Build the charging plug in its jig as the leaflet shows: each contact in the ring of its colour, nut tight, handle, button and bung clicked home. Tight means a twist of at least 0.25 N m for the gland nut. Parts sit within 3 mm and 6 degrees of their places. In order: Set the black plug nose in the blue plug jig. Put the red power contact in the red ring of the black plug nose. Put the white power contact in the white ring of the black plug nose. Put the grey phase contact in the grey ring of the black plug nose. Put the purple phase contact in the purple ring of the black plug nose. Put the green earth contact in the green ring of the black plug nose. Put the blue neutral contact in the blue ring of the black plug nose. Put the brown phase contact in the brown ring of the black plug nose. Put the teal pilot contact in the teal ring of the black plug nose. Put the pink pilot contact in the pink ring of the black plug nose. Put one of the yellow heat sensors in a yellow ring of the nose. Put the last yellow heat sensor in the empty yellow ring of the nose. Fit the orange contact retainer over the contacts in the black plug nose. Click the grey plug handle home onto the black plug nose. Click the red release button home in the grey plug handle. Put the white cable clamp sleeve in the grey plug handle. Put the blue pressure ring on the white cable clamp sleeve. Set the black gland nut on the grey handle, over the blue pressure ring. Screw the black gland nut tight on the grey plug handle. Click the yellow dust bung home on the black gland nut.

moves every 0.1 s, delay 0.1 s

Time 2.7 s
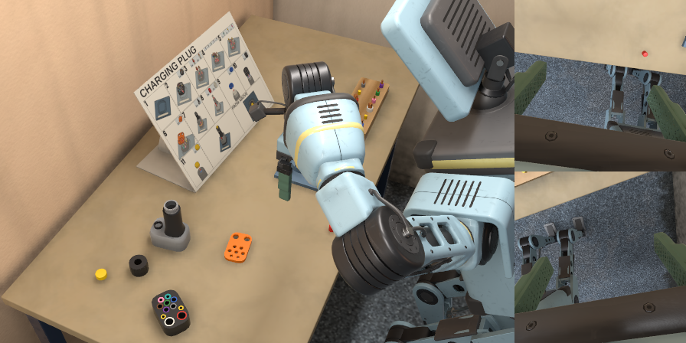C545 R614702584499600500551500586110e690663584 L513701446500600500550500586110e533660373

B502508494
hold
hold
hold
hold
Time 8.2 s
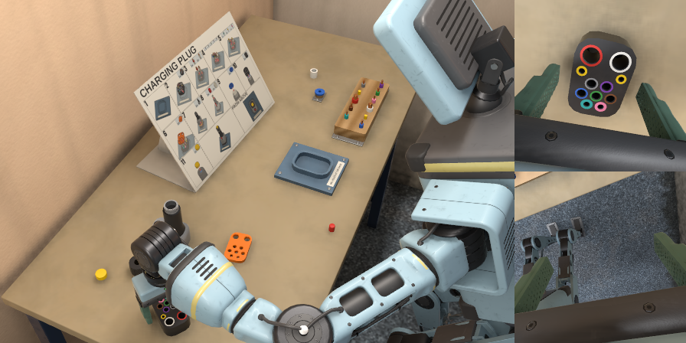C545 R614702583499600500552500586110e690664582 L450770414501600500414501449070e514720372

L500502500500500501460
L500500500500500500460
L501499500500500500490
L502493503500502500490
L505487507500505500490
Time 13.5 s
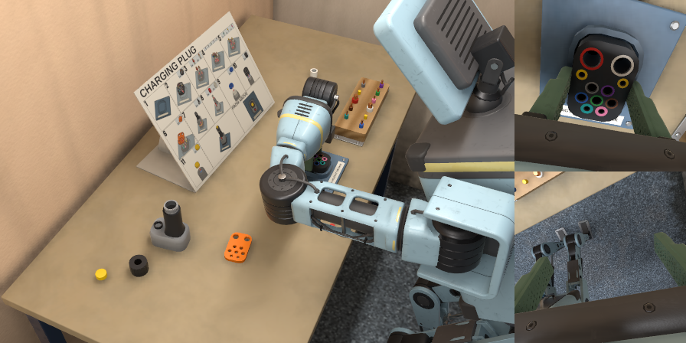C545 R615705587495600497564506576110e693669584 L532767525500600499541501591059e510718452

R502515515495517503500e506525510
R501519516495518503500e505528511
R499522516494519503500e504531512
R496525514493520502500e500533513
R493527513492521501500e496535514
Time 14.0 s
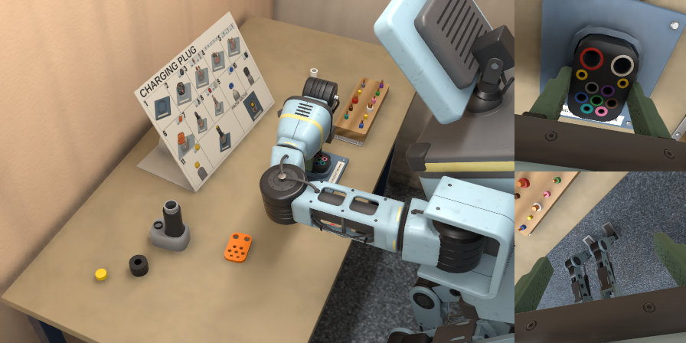C545 R615716596487598489586517548110e695685590 L532767525500600499541501591059e510718452

R489530510492521500500e491536515
R484531508492520499500e487534515
R480532504492519497500e482534516
R476531501493518496500e477533516
R472530498494517496500e473530515
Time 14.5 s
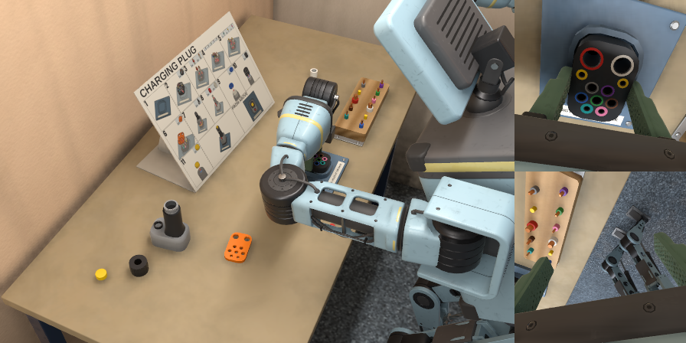C545 R606733599484596479598519510110e687704598 L532767525500600499541501591059e510718452

R469528495496515495500e469527514
R467526492498514494500e466519513
R466522490499513493500e463514512
R467519489501512493500e462511510
R468517488503511493500e462507508
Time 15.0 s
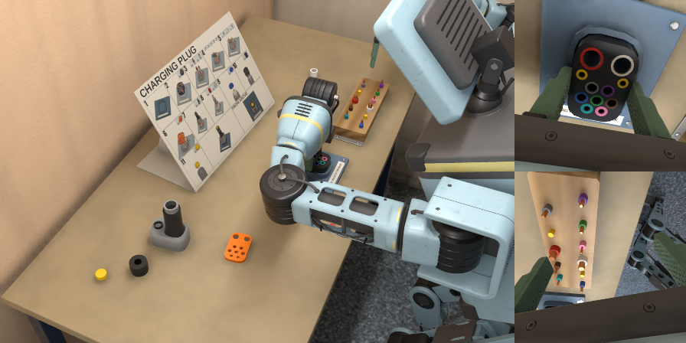C545 R588746595490597478598507484110e668715605 L532767525500600499541501591059e510718452

R469514488504510494500e464503506
R471511488505510495500e465500504
R474509489506509495500e469496503
R478507490507507496500e470495501
R481505492507506497500e474495500
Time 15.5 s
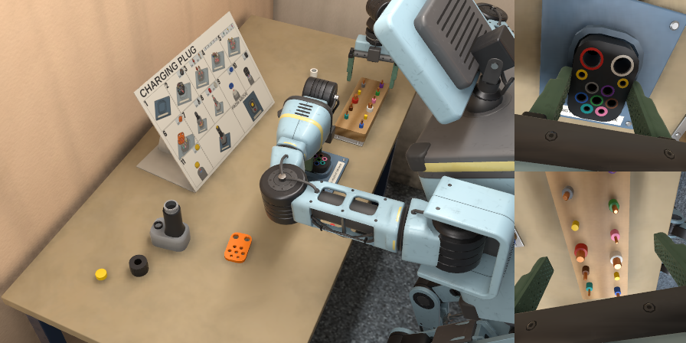C545 R573752589497599489594499467110e649714607 L532767525500600499541501591059e510718452

R483504494507506498500e478493500
R487503496506505498500e483493500
R490501497505504499500e486495499
R493500497503503499500e490496499
R496501498502501500500
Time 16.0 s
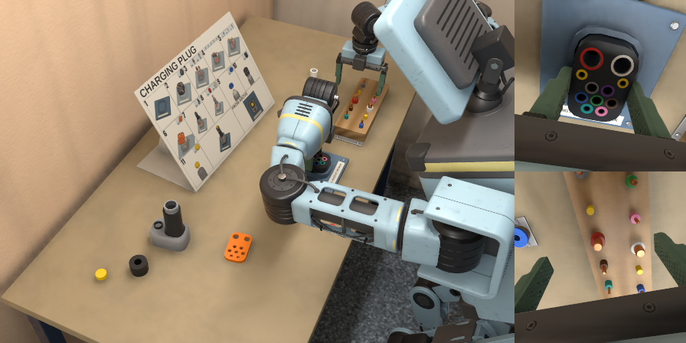C545 R566753586500600499591500459110e640711607 L532767525500600499541501591059e510718452

R498501499501500500500
hold
hold
R501507501 L500500500500500500510
R501513501
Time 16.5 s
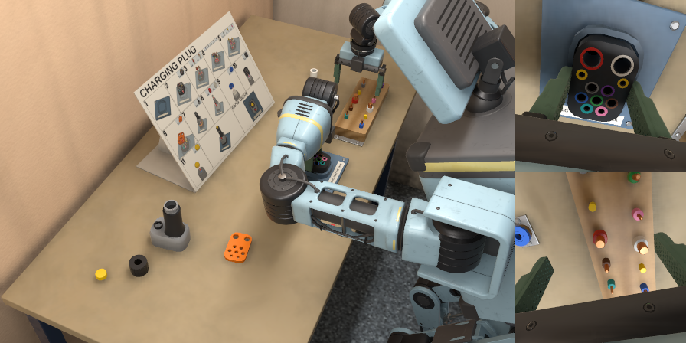C545 R566754586500600500591500459110e639712607 L532767525500600499541501591067e510718452

R500512500
R500508500
R500509500
R500512500500500500460
R500508500500500500460
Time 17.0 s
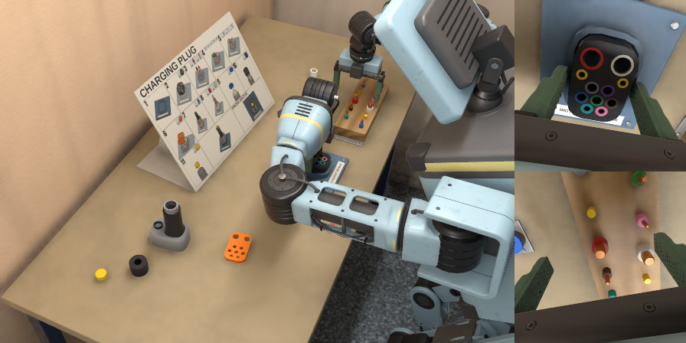C545 R566761586500600500591500459103e640714607 L532767525500600499541501591069e510718452

R500503500500500500460
R500500500500500500460
R500500500500500500460
R500500500500500500460
R500500500500500500460
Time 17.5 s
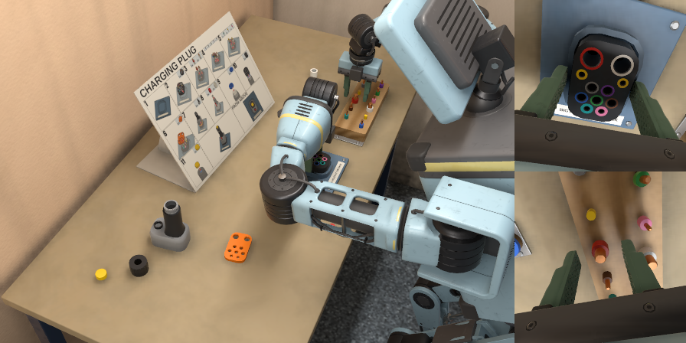C545 R566761586500600500591500459031e640714607 L532767525500600499541501591069e510718452

R500500500500500500469
hold
hold
L500499500
L500491500
L499482498500499500507
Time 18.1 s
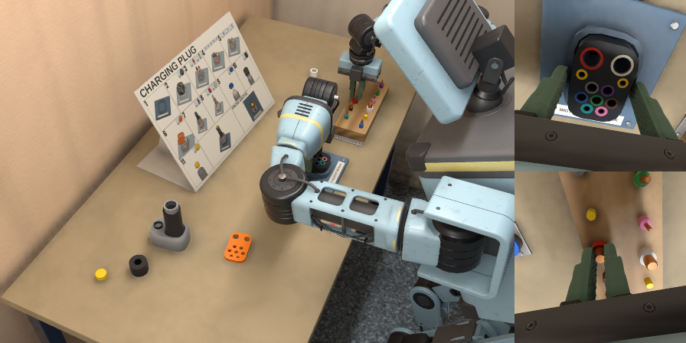C545 R566761586500600500591500459010e640714607 L532767525500600499541501591069e510717452

L493481489500492500500
L484484478500484500500
L475490467500475500500
R500498499 L470495459500469500500
R500490500 L467498456500466500500
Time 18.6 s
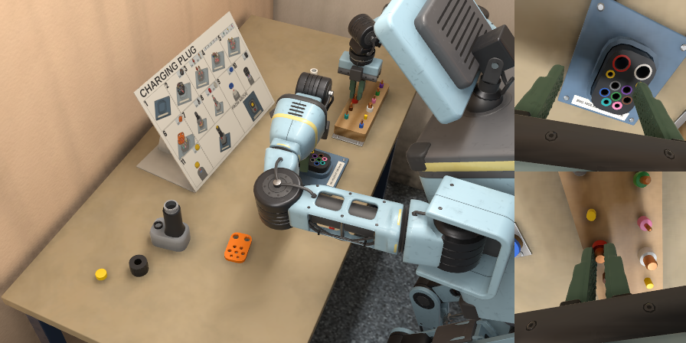C545 R566761586500600500591500459010e640714607 L524759514500600499513501599076e504714437

R499480500 L467500455500466500500
R498471498 L468502455500466500500
R495467492 L468503456500466500500
R486470480 L467504456500466500500
R477476468e467486494 L467505455500465500500
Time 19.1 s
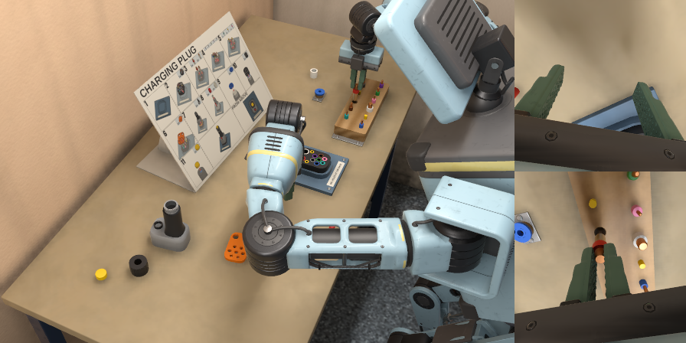C545 R564748584500600500591500459010e634709606 L506759489500600500450500587076e501716411

R472484460e462482491 L467506455500466500500
R471489457e461482488 L467507456500467500500
R471493456 L469508458500468500500
R470495457 L472509463500471500500
R470498456 L480511474500479500500
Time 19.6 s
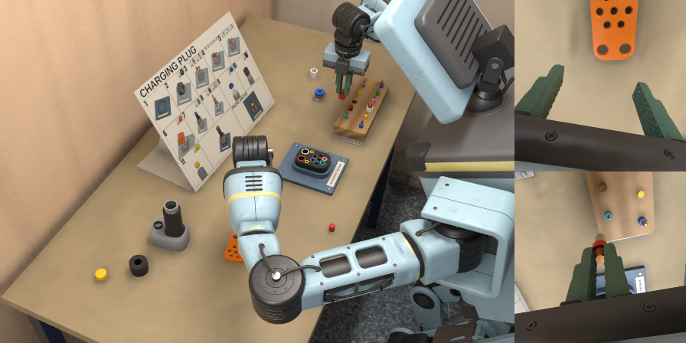C545 R549741561501600500591499459010e612702598 L489763465500600500409500541076e506717389

R469499456500500501500 L489512485500489500500
R470501456 L496508494500496500500
R470502457
R470504457e465495468
R472505459
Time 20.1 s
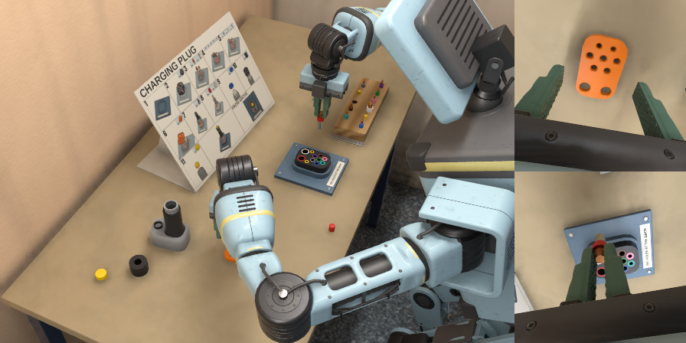C545 R533741537500600500591499459010e590701582 L484767460501600500403501526076e507718386

R478509467
R485514477
R492517489
R498517498
R500511501
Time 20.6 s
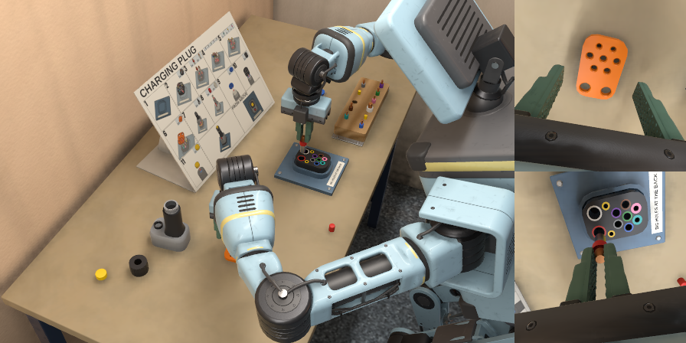C545 R524748524500600500591500459010e582704574 L484767460501600500404500526076e507718386

hold
hold
R500502500
R499505500
R499508500
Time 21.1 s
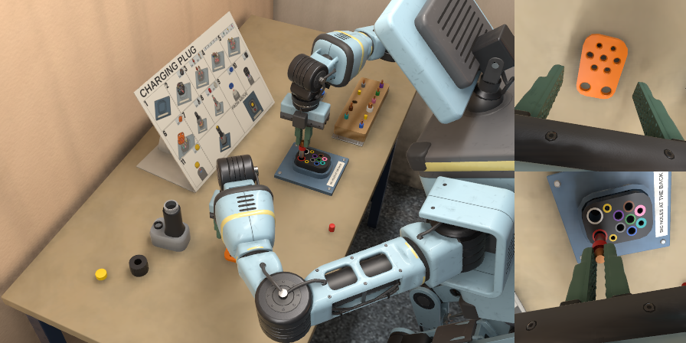C545 R524751524500600500591500459010e582705574 L484767460501600500404500526076e507718386

R500510499
R500514499
R500516500
R500513500
R500509500
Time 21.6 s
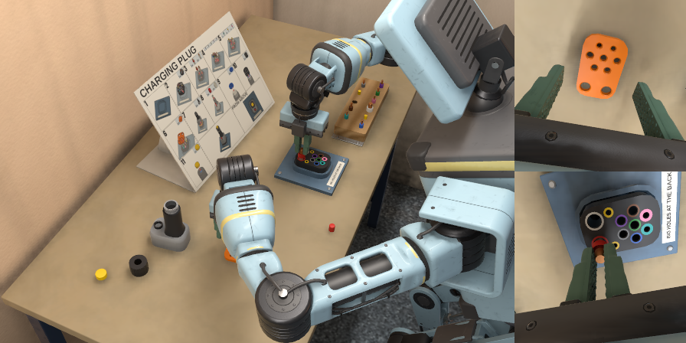C545 R524758524500600500591500459010e582708574 L484767460501600500404500526076e507718386

hold
R500501500
hold
hold
R500501500500500500510
R500501500500500500505
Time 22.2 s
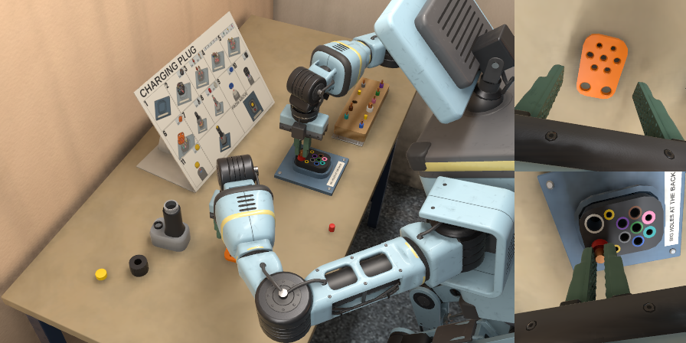C545 R524759524500600500591500459020e582709574 L484767460501600500404500526076e507718386

hold
hold
R500495500
R500488500
R505484505500500500511
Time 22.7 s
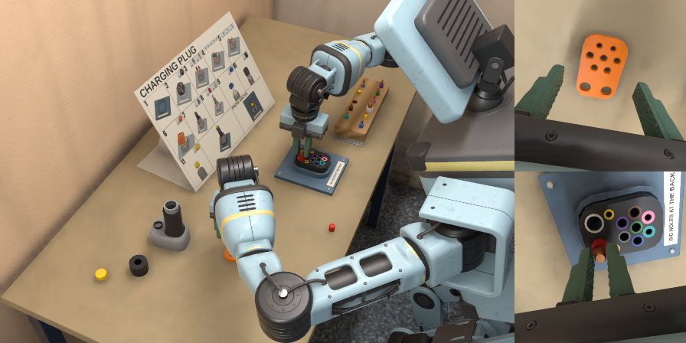C545 R524757524500600500591500459015e582708574 L484767460501600500404500526076e507718386

R514487514
R524491525
R531494531
R535496534
R536497535
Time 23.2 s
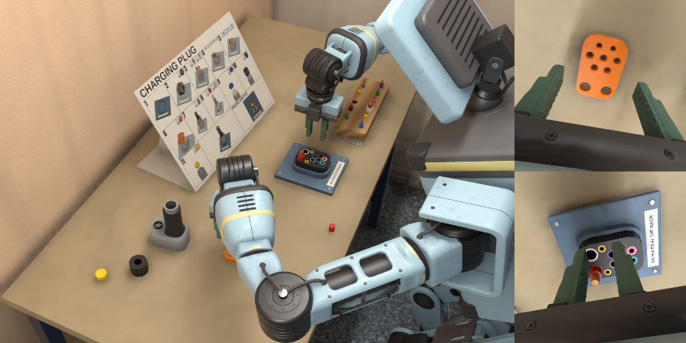C545 R537752537499600500591500459026e595706588 L484767460501600500404500526076e507718386

R536498536
R536499536
R536500535500501499500
R535500535
R535501535e548499519
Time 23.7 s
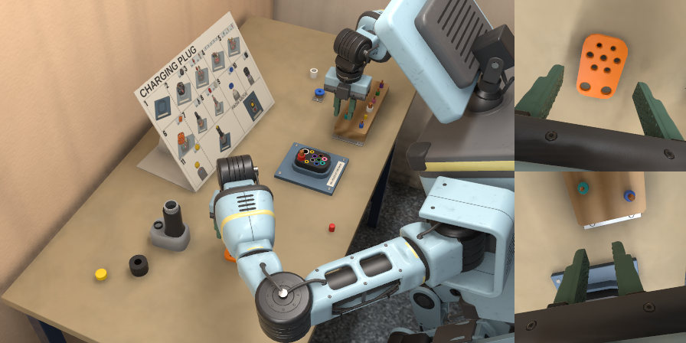C545 R556751557500600500591500458026e619708601 L484767460501600500404500526076e507718386

R535502535e549498515 Le499497500
R534503534 L500500500
R532504532
R525507525
R515510514
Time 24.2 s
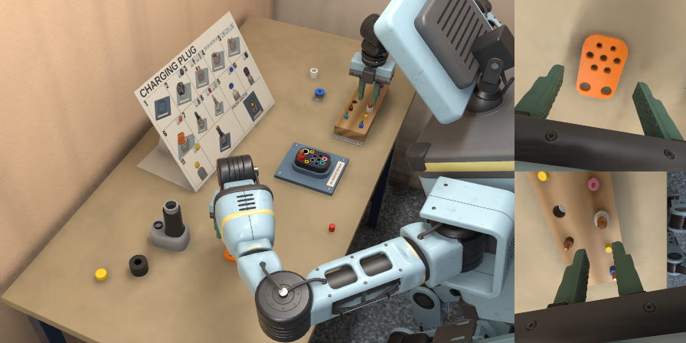C545 R574754574500600500591500458026e643708607 L484767460501600500404500526076e507717386

R506509506
hold
R500501500
R500500500
hold
R500502501
R500507501
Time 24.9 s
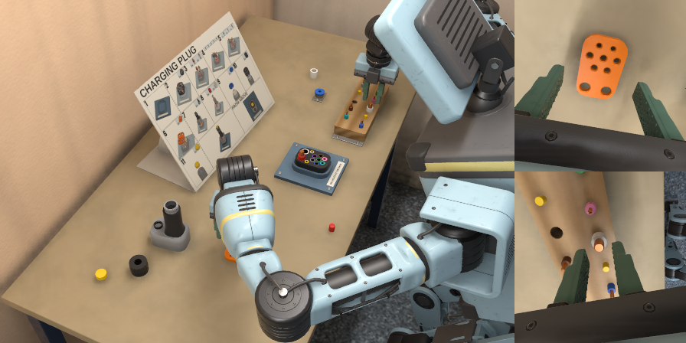C545 R575756576500600500591500458026e645709607 L484767460501600500404500526076e507717386

R500509501
R499506501
R500505500
R500508500
R500508500
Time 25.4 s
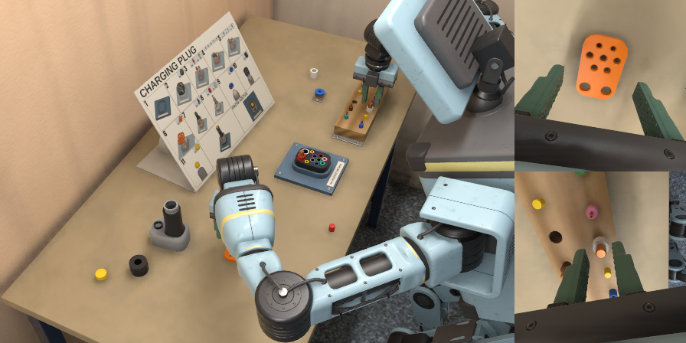C545 R575760576500600500591500458026e646711607 L484767460501600500404500526076e507717386

R500504500
hold
hold
R500500500500500500474
hold
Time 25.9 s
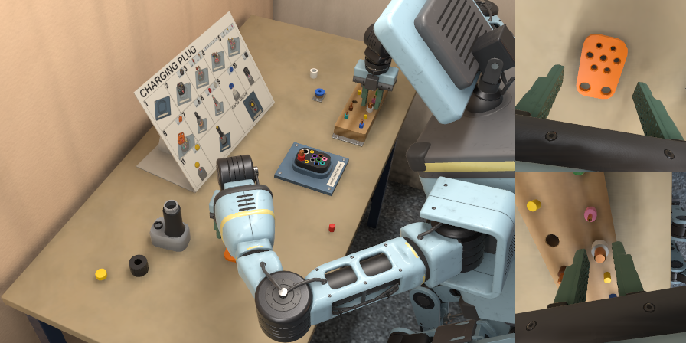C545 R575761576500600500591500458019e646711607 L484767460501600500404500526076e507717386

hold
hold
R500494500
R500484500
R498474499
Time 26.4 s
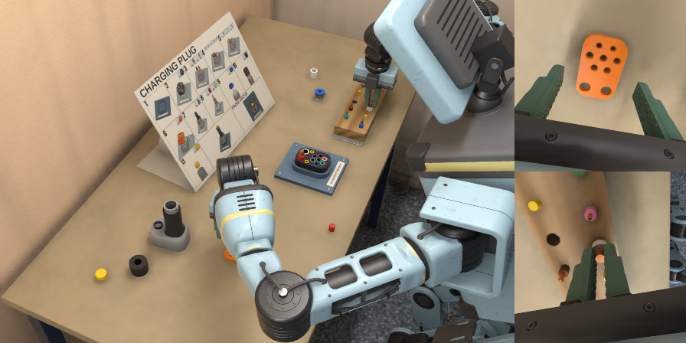C545 R575758576500600500591500458010e646710607 L484767460501600500404500526076e507717386

R495467496
R486467488e478483498
R474473476
R465481467
R461488464
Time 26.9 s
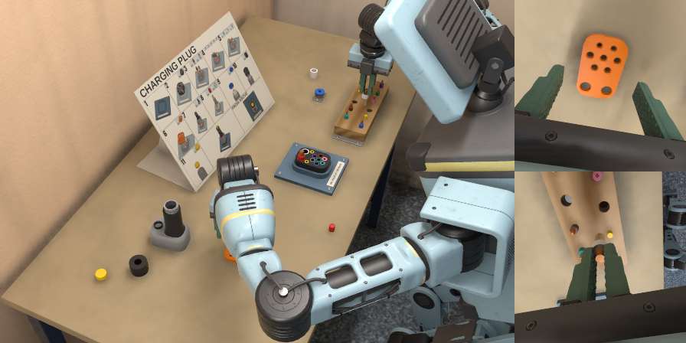C545 R565743567500600500591500458010e630703605 L484767460501600500404500526076e507717386

R460493463
R459496462500500501500
R459498462e452495476
R459500462e456494474
R460502463
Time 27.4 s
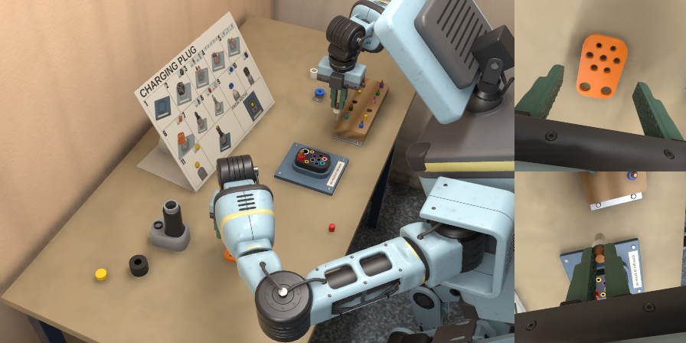C545 R543741546500600500591500458010e603701593 L484767460501600500404500526076e507717386

R460505463
R465508468
R473512475
R484516485
R494519494
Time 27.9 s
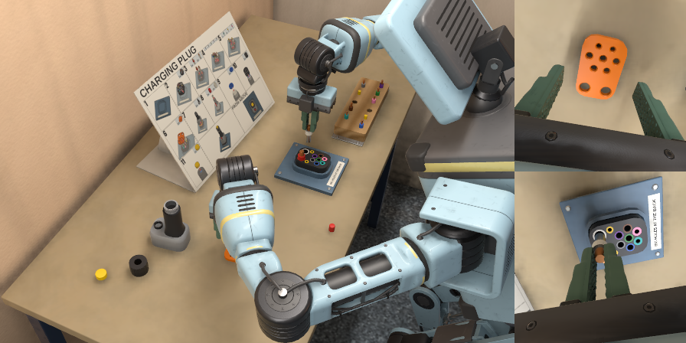C545 R527746531500600500591500458010e586702579 L484767460501600500404500526076e507717386

R499515500
R500507501
hold
hold
R501502500
R501504499
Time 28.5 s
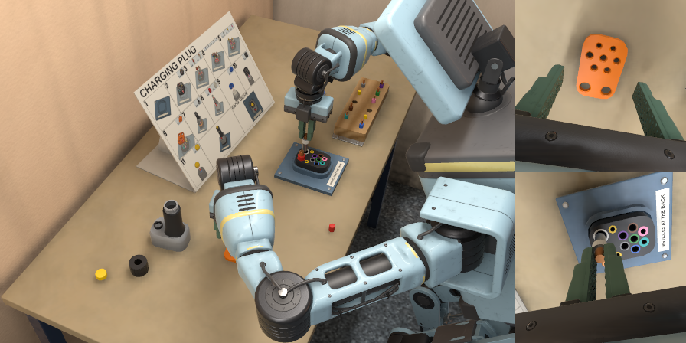C545 R526751531500600500591500458010e586705579 L484767460501600500404500526076e507717386

R500508499
R500511500
R500514500
R500515500
R500513500
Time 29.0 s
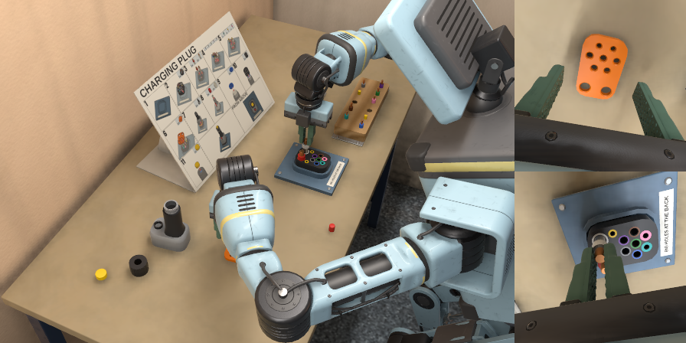C545 R527756531500600500591500458010e586708579 L484767460501600500404500526076e507717386

R500509500
hold
R500502500
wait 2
R500502500500500500510
R500502500500500500505
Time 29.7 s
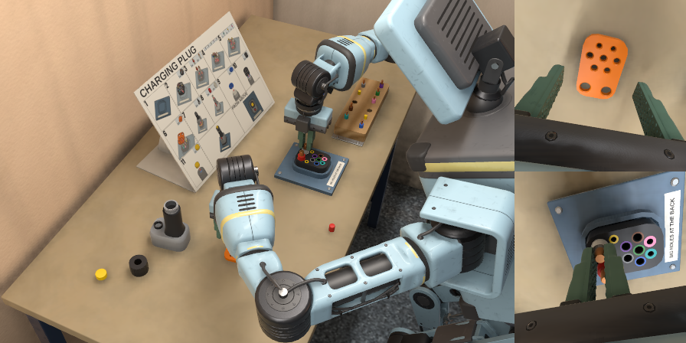C545 R527759531500600500591500458010e586709579 L484767460501600500404500526076e507717386

hold
hold
R500496500
R500488501
R505484507500500500507
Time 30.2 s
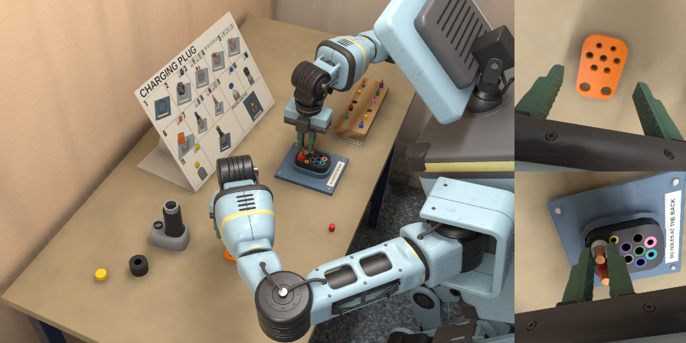C545 R527758531500600500591500458015e586708579 L484767460501600500404500526076e507717386

R512487518
R520491530
R526494539
R528496543
R528497543e538497527
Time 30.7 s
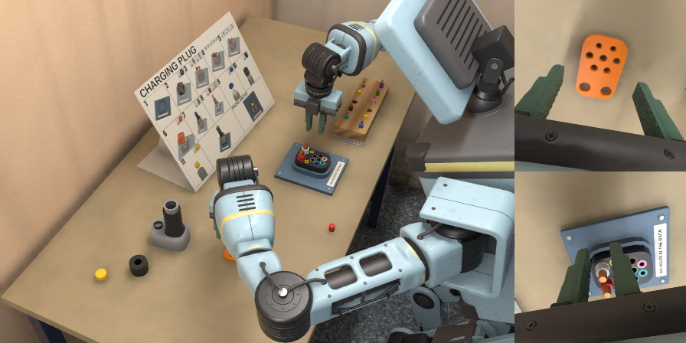C545 R536753545499600500591500458022e600707592 L484767460501600500404500526076e507717386

R529498543e539497524
R529498543e541499522
R529499543e541501519
R529500543e541501516
R528500543e541500513
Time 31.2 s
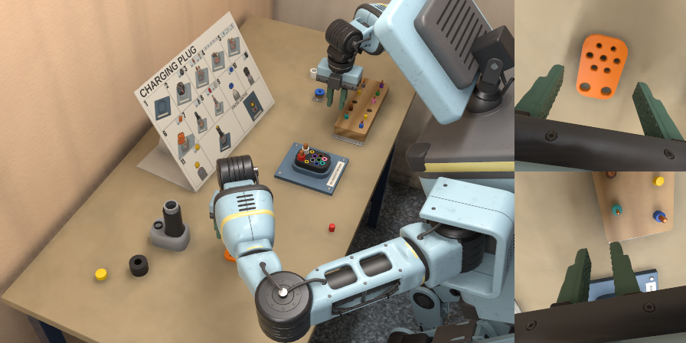C545 R552752569499600500591501458022e623706603 L484767460501600500404500526076e507717386

R528500543
R529501543
R529502543
R527503542
R525504539
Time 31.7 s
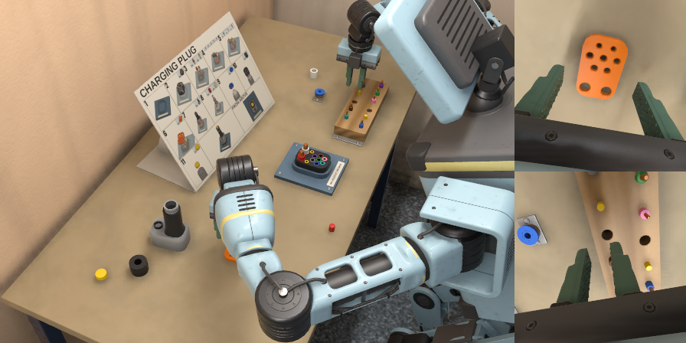C545 R567752592499600500591501458022e644707607 L484767460501600500404501526076e507717386

R520506531
R512509519
R505509509
R502505503
hold
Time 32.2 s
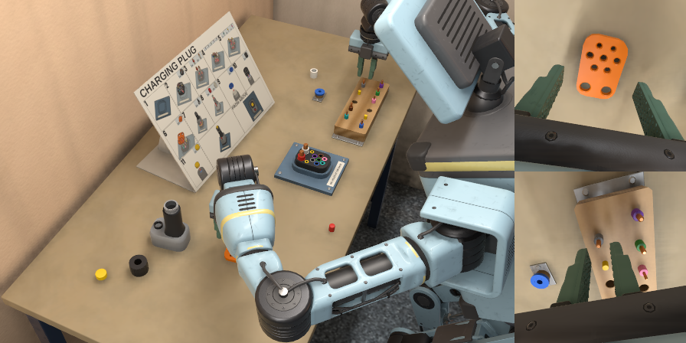C545 R575756604499600500591501458022e652709607 L484767460501600500404500526076e507717386

R500500499
hold
R499503500
R499507500
R499508500
R499506500
